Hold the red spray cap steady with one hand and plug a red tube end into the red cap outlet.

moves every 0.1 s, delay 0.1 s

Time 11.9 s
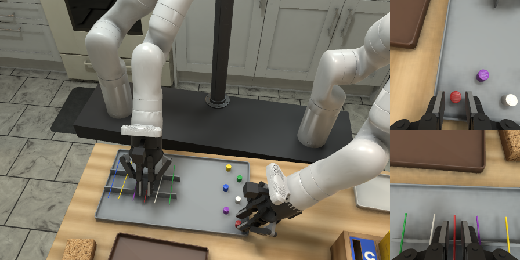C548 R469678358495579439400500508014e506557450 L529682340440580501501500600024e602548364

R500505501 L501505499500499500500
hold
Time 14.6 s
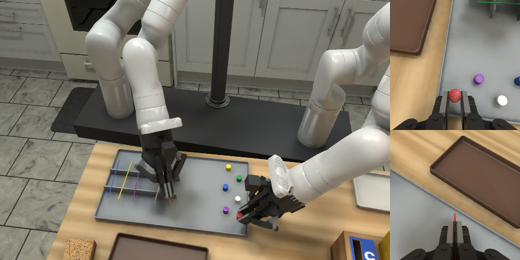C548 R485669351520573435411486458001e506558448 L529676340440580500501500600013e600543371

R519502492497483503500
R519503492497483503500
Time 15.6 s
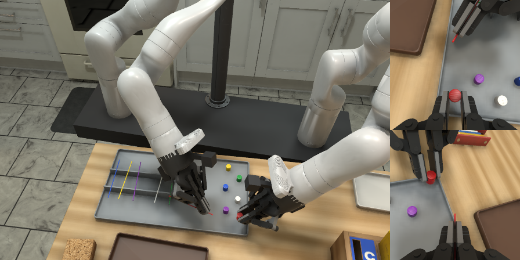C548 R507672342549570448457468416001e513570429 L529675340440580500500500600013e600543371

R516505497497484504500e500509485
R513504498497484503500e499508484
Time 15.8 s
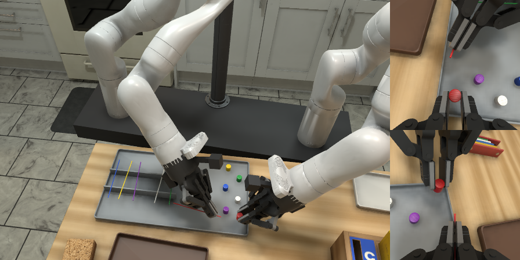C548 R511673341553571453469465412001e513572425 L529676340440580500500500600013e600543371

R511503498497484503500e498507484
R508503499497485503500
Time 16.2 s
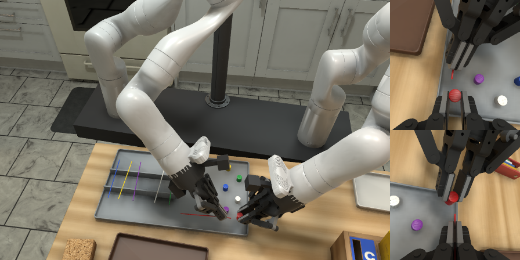C548 R516675340559572463493459409001e513575419 L529675340440580500500500600013e600543371

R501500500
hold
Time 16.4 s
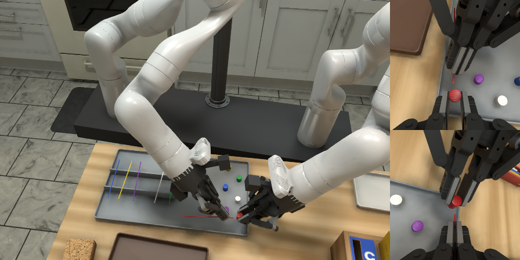C548 R517675341561572466499458409001e513576417 L529676340440580500500500600013e600543371

R500500500500500500500
R500500500
R500500500500499499500
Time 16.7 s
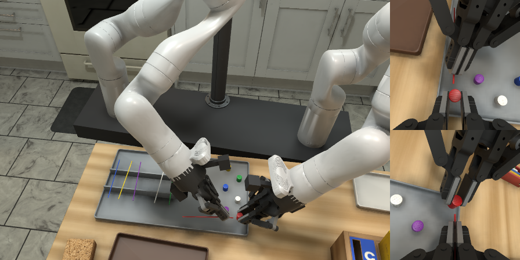C548 R517675341561572466499458409001e513576417 L529675340440580500501500600013e600543371

R501498500500498497500
R502498500500497495500
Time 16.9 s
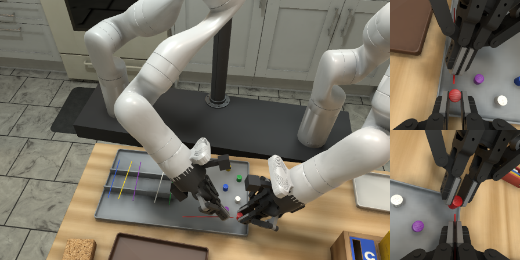C548 R517675341561572466499458409001e513576417 L529676340440580500501500600013e600543371

R502498500500497494500
R501498500500498495500
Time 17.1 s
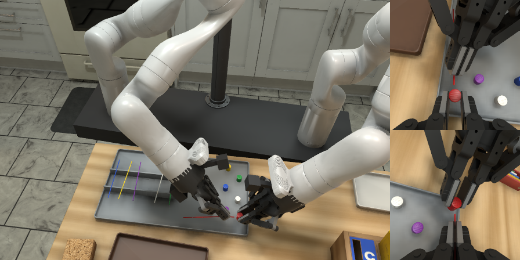C548 R517675341564569468499458409001e512576414 L529676340440580500500500600013e600543371

hold
hold
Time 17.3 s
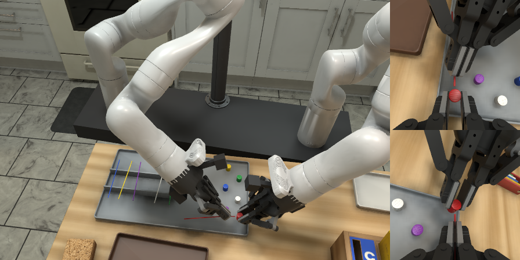C548 R518674341568567469499458409001e510577411 L529676340440580500500500600013e600543371

hold
R501500501
R502500501
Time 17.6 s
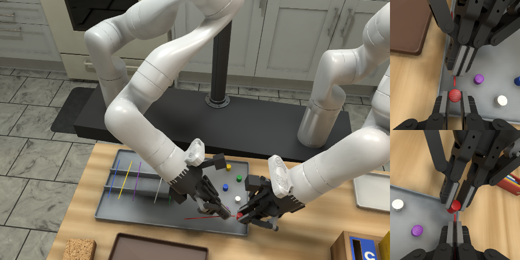C548 R518674341568566469499458409001e510577411 L529676340440580500501500600013e600543371

R503500500
R503500500
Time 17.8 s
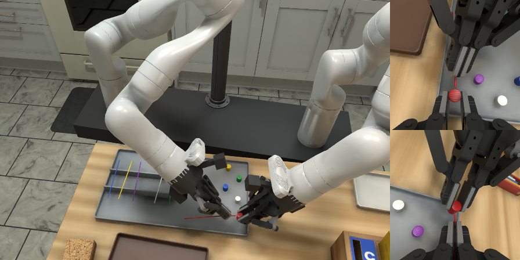C548 R518674341568566469499458409001e510577411 L529675340440580501501500600013e600543371

R503500500500499499500
R504500500
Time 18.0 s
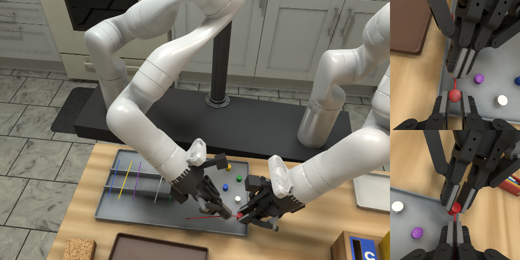C548 R518674341568567469499458409001e511577412 L529676339440580500500500600013e600543371

R505500500
R507500501
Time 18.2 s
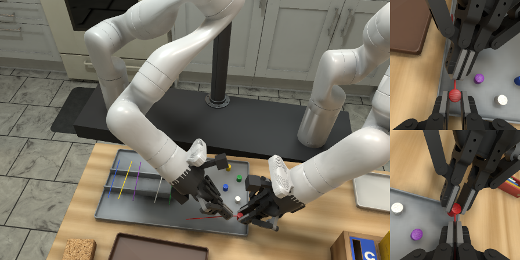C548 R519674341568566469499458409001e510577411 L530676339440580500500500600013e600543371

R508500501
R509500501
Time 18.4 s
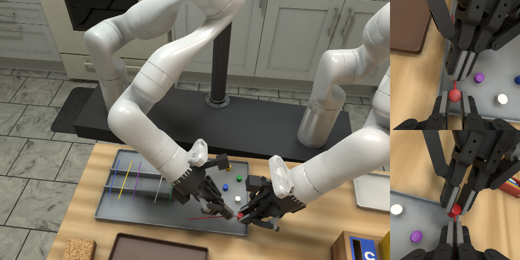C548 R520674340568566469499458409001e511577412 L530676339441580500500500600013e600543371

R508500501499498498500
R507500501499498496500
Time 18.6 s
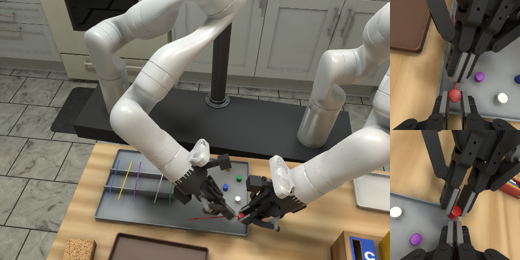C548 R520674340568566469499458409001e511577413 L530676339441581500500500600013e601543371

R505500500500498495500
R505500501500497495500
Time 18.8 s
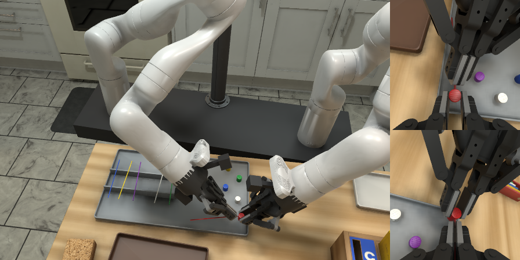C548 R521674340570564469499457410001e511578411 L530676339441581500500500600013e601543371

R505500501
hold
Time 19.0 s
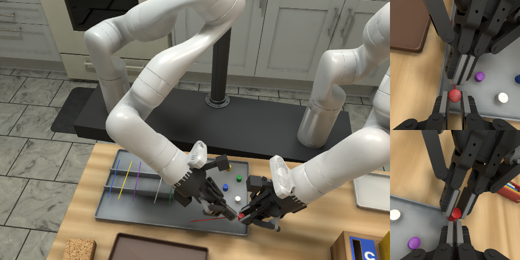C548 R521675340572562470499457410001e510579408 L530676339441581500500500600013e601543371

hold
hold
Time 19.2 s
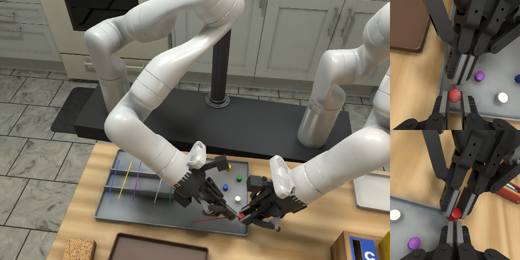C548 R521675340573562470499457410001e510579408 L530676339441581500500500600013e601543371

hold
hold
R502499502500500502500e500494506
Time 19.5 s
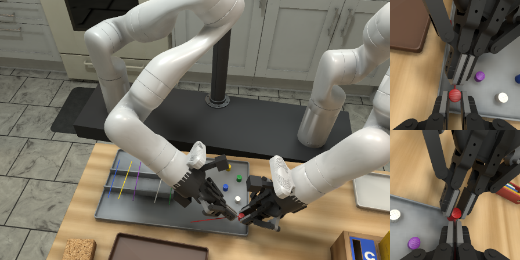C548 R521675340573562470499457410001e510579408 L530676339441581500500500600013e601543371

R500499502501501504500
R498499502501501504500
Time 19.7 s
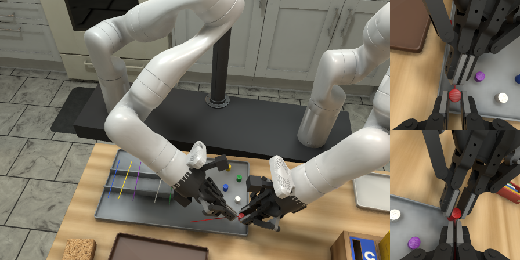C548 R521674340572563470499457410001e510578409 L530676339441580500500500600013e600543371

R497500501500501502500
hold
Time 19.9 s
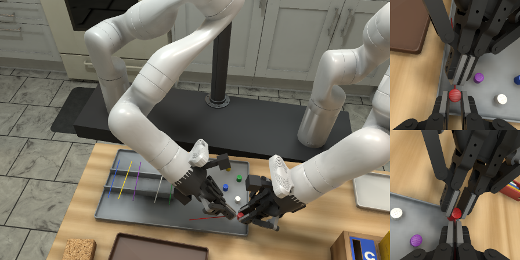C548 R520674341569566470500458409001e510577411 L530675340440580501501500600013e600543371

hold
hold
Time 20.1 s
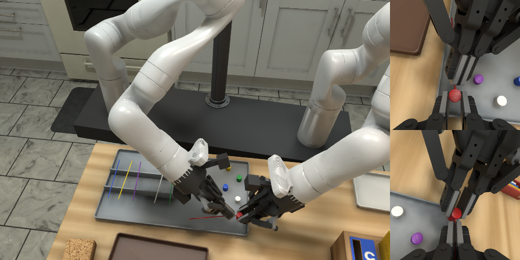C548 R520674341569566469499458409001e510577412 L529675340440580501501500600013e600543371

R500500500500500501512
hold
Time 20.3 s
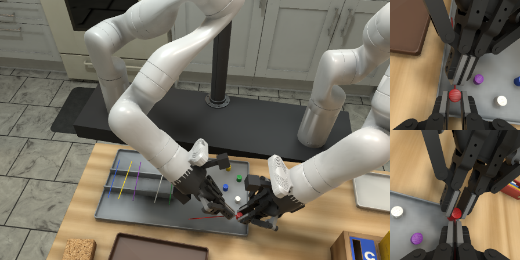C548 R520674341569566469499458409001e510577412 L529676340440580501501500600013e600543371

R499500500500500500500
hold
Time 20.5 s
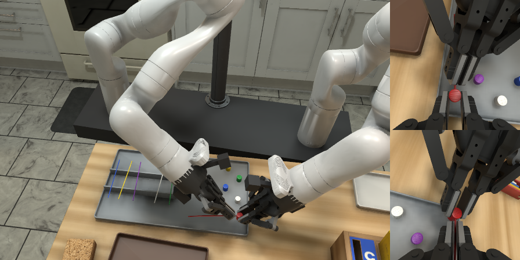C548 R520674341568566469500458409010e511577412 L529676339440580500500500600013e600543371

hold
hold
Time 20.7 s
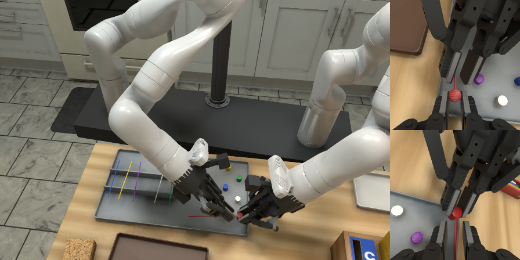C548 R520674341568566469499458409018e511577412 L529676339440580500500500600013e600543371

R498497501
R495491504
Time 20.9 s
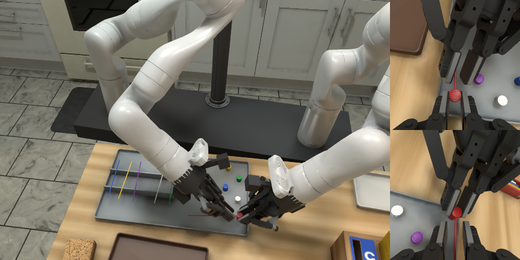C548 R520674341568566469500458409018e511577412 L529676339440580500500500600013e600543371

R491484506 L500503500
R486479507 L499508500500500498500
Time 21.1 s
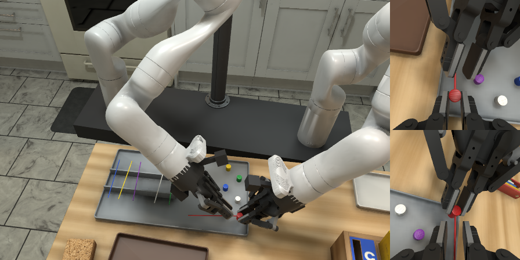C548 R518671342568566469499458409018e510575413 L529676339440580500501500600013e600543371

R483474507500500500508 L499513501500500497500
R481474507 L499514500500500496500
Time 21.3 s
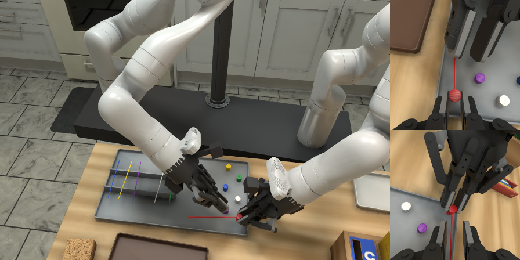C548 R515666344568566469499458409018e508572414 L529678340442581501501499600013e600544370

R482474506500500500515e482478507 L500513500500500496500
R481474504 L499511500499500496500
